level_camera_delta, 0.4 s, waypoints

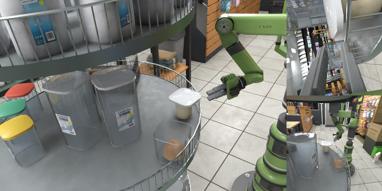R 219 600 876, -95 21 -24, 17 97 19, 23. Camera 716, -6 54 84, 99 10 0

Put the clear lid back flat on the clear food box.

R495503535481511513500
